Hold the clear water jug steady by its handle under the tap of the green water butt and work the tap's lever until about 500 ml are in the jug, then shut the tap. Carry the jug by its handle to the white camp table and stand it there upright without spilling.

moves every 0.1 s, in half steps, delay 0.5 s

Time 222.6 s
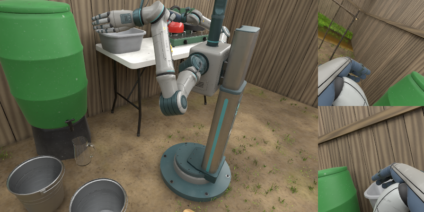C531 R501545595416545470450457575093t515490622i521603619m504605623r487605619l472601598e619567639 L444532472435527571574499568093t515510622i521397619m504395623r487394619l472398598e515595417

hold
Lt507496501i500497499m500499500
Lt534477501i501491496m500490498r500496499
Lt556447489i503477487m500481494r498486493l497496497
Lt551422469i505471479m500465482r497476485l494491493
Lt516413455i504474478m500469481r496470477l491485487
Lt489435461r497478481l491485485
Lt481466480i501496496m501488489r498493493l495494494
Li500503504m501494494r499499498l498498497
Li499516513m500505504r500504504
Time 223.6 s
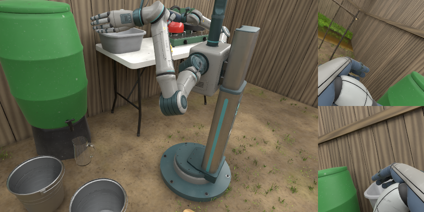C531 R501545595416545470450457575093t515490622i521603619m504605623r487605619l472601598e619567639 L444532472435527571574499568088t549489623i522386615m504386621r487389617l471398598e515595417

Lt500502502i498533516m500527517r501516511l501507506
Lt501503503i498542511m500545518r503535515l503522512
Lt503505504m500541510r503540511l505534512
Lm500527502r502534503l505531506
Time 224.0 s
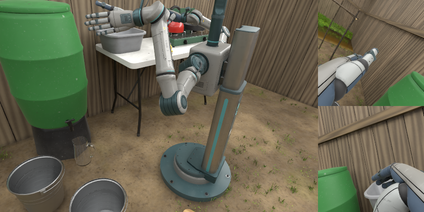C531 R501545595416545470450457575093t515490622i521603619m504605623r487605619l472601598e619567639 L444532472435527571574499568029t565402576i526361594m504354602r483361596l461381584e515595417

Li499507498
Lm500508499
Lr500503499l500504499
Lt501500500i500501500l500503499
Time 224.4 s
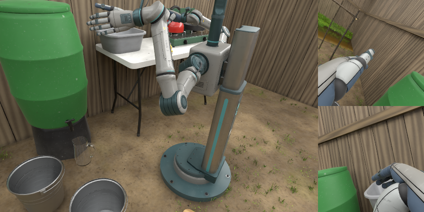C531 R501545595416545470450457575093t515490622i521603619m504605623r487605619l472601598e619567639 L444532472435527571574499568001t561401577i525393611m504377615r484378608l462390591e515595417

Le515492493
Le526486489
Le528486488
L500500500e525486491
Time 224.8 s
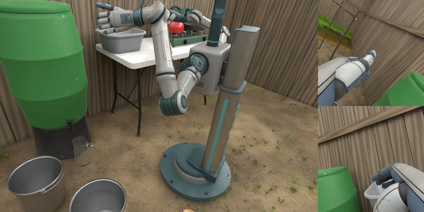C531 R501545595416545470450457575093t515490622i521603619m504605623r487605619l472601598e619567639 L444532472435527571574499568000t564404580i523410610m505404617r486412611l467421597e515595417

Le527486491
Li499511498m500512498r501512498l502509499e529486490
R501502504500502498500 L492504502502504500500i499515497m500517497r501516497l502513498
R502502512498504498500 L482508502504506499500i499515497m500516496r501516496l502513497
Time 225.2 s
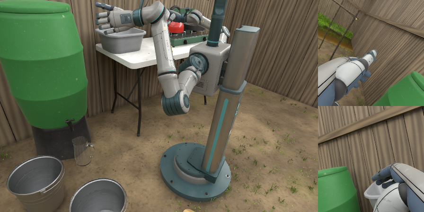C531 R501544595416545470450457575093t515490622i521603619m504605623r487605619l472601598e619567639 L444532472435527571574499568000t565404580i523411610m505407616r486413611l467423596e518593416

R503504524495508495500 L461516499506512497500i500504499m500504499r500504499l500503499
R507508537492512491500 L441526499509520496500t499500500i500504499m500504499r500504499l500503499
R509512547490516490500 L423534505512526498500i500504498m500505498r500504498l500503499
R510516553487518488500 L412542509514530499500t498499500i500505498
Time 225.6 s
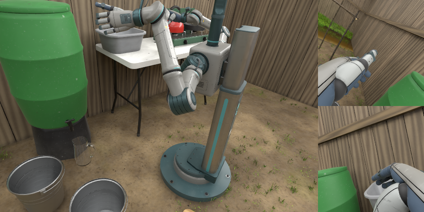C531 R501545595416545470450457575093t515490622i521603619m504605623r487605619l472601598e619567639 L444532472435527571573499568000t565404580i523414610m505410616r486416610l468425596e524590414

R512520553487518486500 L409546516515530505500t496498499i500505498m500505498r501504498l501503499
R516522550487518486500 L408548520516526509500t501500500i500501500m500501500r500501500l500501499
R519522545485518485500 L411548526517520513500t502501500r500500501
R521526543485516485500 L414550531520516517500
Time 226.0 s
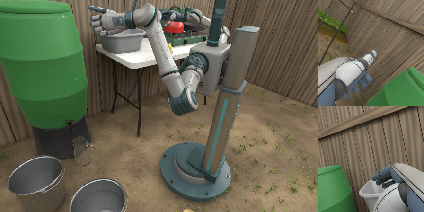C531 R502546600416547473453461579093t515490622i521603619m504605623r487605619l472601598e620568639 L436535472443525578580495560000t564404580i522426607m505423613r487429608l469436594e524591414

R520528541485516485500 L417552535520508518500
R521530537484514483500 L422554538520502520500
R522530530484512483500 L426554539518496519500
R521530526485512485500 L431554534515488515500
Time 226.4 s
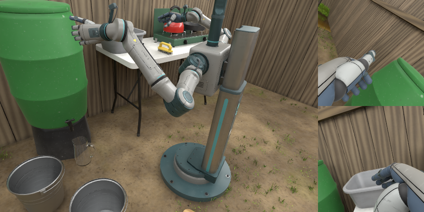C531 R505550612417552479461474588093t515490622i521603619m504605623r487605619l472601598e623571638 L417544476461515591591492541000t562403580i522432605m505430611r488434605l470440592e520592415

R518524521487508488500e504506499 L449546532513490514500e468464512
R513516512492504491500e502506500 L470532524510494508500e477464509
R509512506495504495500e502504498 L478526511507492503500e483476505
R509508504495504495500 L479522506504490501500e485490507
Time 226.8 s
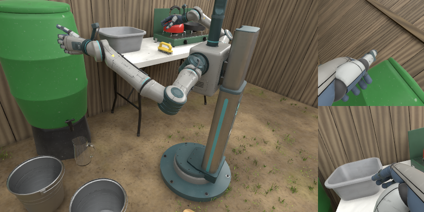C531 R509555620421558482469487594093t515490622i521603619m504605623r487605619l472601598e625573638 L402553482467500594594498533000t564404580i522431605m505429611r487433606l469440592e513591417

R507508505495502495500 L482520510502492502500
R505510505497502494500 L483520509502492502500
R507510505497502494500 L483520509503492504500
R509510504495502495500 L482522512505492503500
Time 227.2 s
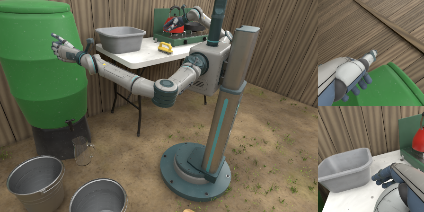C531 R514561625426565481475500597093t515490622i521603619m504605623r487605619l472601598e627575637 L389563490463485592592505539000t564404580i522431605m505429611r487433606l469440592e506585420

R514518509490504492500 L472538522505484503500
R523530512485506487500 L461558530507472503500
R526536509480506483500 L462568534504466499500
R528538507480506482500 L470566532502464498500
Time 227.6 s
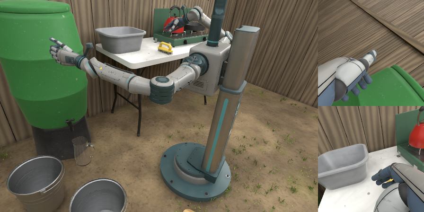C531 R516564626428567480477505597093t515490622i521603619m504605623r487605619l472601598e627575637 L385568492457483588589506545000t564404580i522431605m505429611r487433606l469440592e503583422

R527536503480506482500 L479558529501462496500
R526536499480504482500 L485556527499464494500
R527536495480502482500 L491550528498466492500
R529534492480502483500 L500544529498464490500
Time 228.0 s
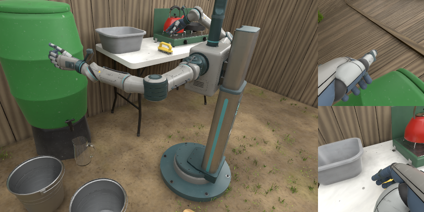C531 R519568628432570477481513597093t515490622i521603619m504605623r487605619l472601598e629577637 L378576495446478582583506556000t564404580i522431605m505429611r487433606l469440592e496583427

R529532490480502483500 L507538527496464491500
R528532488480500482500 L512534528496466489500
R526530485478498482500 L518528529498466488500
R527528482478498484500 L525524532498466488500
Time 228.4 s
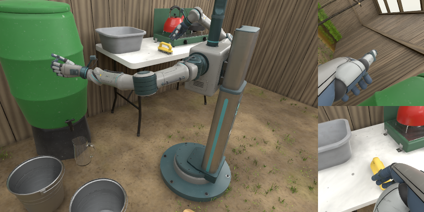C531 R525576628440574469488530595093t515490622i521603619m504605623r487605619l472601598e630579636 L372589501426480564565504576000t564404580i522431605m505429611r487433606l469440592e486584436

R527526482481498485500 L529518531500468490500e474506556
R523524481483498487500 L530512529500472490500
R519518482486498489500 L527508525500476490500
R516514487488498490500 L522504520501480494500
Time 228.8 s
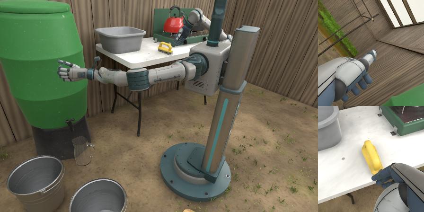C531 R532583625450576458494545589093t515490622i521603619m504605623r487605619l472601598e632581635 L373598506411487544544503590000t564404580i522431605m505429611r487433606l469440592e478584447

R511510492491498494500 L515502515501486496500
R505506495495498495500 L508500509
L503498504500496500500
L502500502500498500500
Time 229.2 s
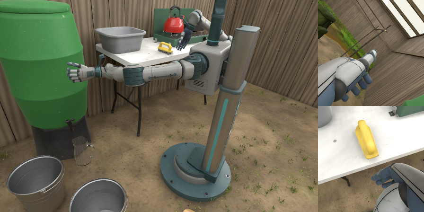C531 R538589621458573446498558581093t515490622i521603619m504605623r487605619l472601598e634582634 L379603511402496522522501598000t564404580i522431605m505429611r487433606l469440592e473584458

hold
hold
R500500500e498506500 Le500500498
R500504500e498510500 L498504498
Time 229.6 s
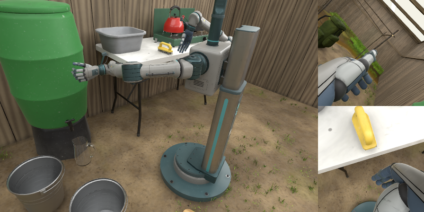C531 R541591619463572441500564577093t515490622i521603619m504605623r487605619l472601598e635583633 L382604514401500511511500599000t564404580i522431605m505429611r487433606l469440592e471583464

R500512500e500514500 L500512500e500512500
R500522500e500522500 L500522500e500522500
R500532500e500532500 L500532500e500532500
R500540500e502538500 L498540500e500538500
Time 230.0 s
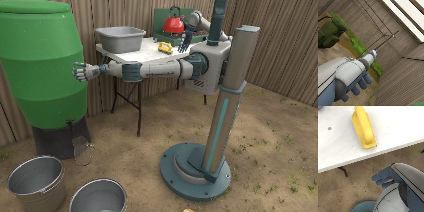C531 R541591619464572441501564577093t515490622i521603619m504605623r487605619l472601598e635583633 L383604514401500510510500599000t564404580i522431605m505429611r487433606l469440592e471583464

R500548500e504542497 L500546500e500542502
R500544500e504540497 L500544500e500540500
R500536500e502534500 L500536500e500534500
R500532500e500534500 L500532500e500532500
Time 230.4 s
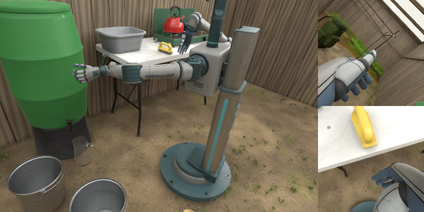C531 R541594619463572441501564577093t515490622i521603619m504605623r487605619l472601598e634586633 L382607514401500510510500599000t564404580i522431605m505429611r487433606l469440592e471586464

R500536500e500536500 L500536500e500534500
R500532500e500534500 L500534500e500534500
R500530500e500530500 L500530500e500532498
R500532500e500532500 L500530500e500530500
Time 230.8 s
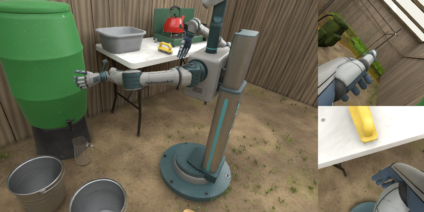C531 R541603619464572441501564577093t515490622i521603619m504605623r487605619l472601598e635595633 L382616514401500510510500599000t564404580i522431605m505429611r487433606l469440592e471594465

R500536500e500534500 L500534500e500532500
R500532500e500534500 L500534502e500534500
R500534500e500534500 L500536500e500534500
R500532500e500534500 L500534500e500534500
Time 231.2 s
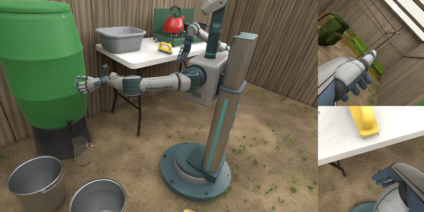C531 R541611619463572441501564577093t515490622i521603619m504605623r487605619l472601598e635602633 L382623514401500511511500599000t564404580i522431605m505429611r487433606l469440592e471602465

R500530500e500532500 L500530500e500532498
R500532500e502532500 L500532500e500532500
R500534500e502532500 L500532500e500532500
R500532500e500532500 L500532500e500532500
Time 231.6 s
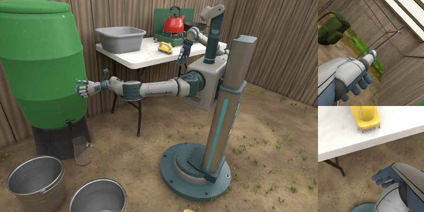C531 R541618619463572441501564577093t515490622i521603619m504605623r487605619l472601598e635609633 L382630514401500511511500599000t564404580i522431605m505429611r487433606l469440592e471609465

R500532500e500534500 L500532500e500532500
R500532500e500532500 L500532500e500530500
R500528500e500530500 L500528500e500530498
R500530500e500530500 L500530500e500532498
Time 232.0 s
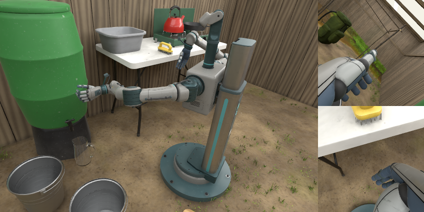C531 R541625619463572441501564577093t515490622i521603619m504605623r487605619l472601598e635616633 L382638514401500511511500599000t564404580i522431605m505429611r487433606l469440592e471616465

R500532500e500532500 L500532500e500532500
R500536500e500536500 L500534500e500534500
R500536500e500538500 L500538500e500536500
R500536500e500536500 L500536500e500536500
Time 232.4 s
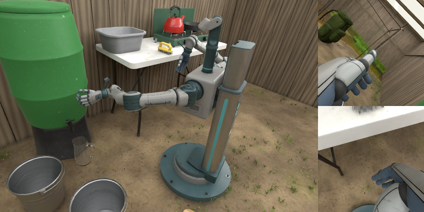C531 R541632619464572441501564577093t515490622i521603619m504605623r487605619l472601598e635623633 L382645514401500511511500599000t564404580i522431605m505429611r487433606l469440592e471623465

R500534500e500534500 L500534500e500534500
R500534500e500534500 L500534500e500534500
R500534500e500534500 L500536500e500536500
R500530500e500532500 L500530500e500532498
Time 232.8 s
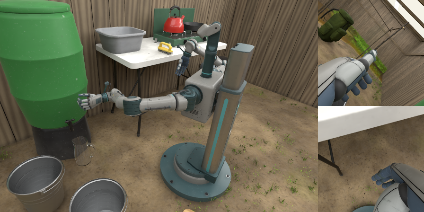C531 R541639619464572441501564577093t515490622i521603619m504605623r487605619l472601598e635630633 L382652514401500511511500599000t564404580i522431605m505429611r487433606l469440592e471630465

R500522500e496528503 L500522500e501528496
R500512500e496518503 L500510500e502520498
hold
R500500500
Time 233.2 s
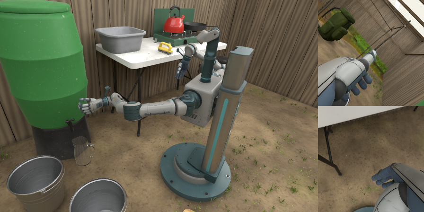C531 R541647619463572441501564577093t515490622i521603619m504605623r487605619l472601598e635638633 L382659514401500511511500599000t564404580i522431605m505429611r487433606l469440592e470638465

hold
hold
hold
R500504500e500504500 L500504500e500502500
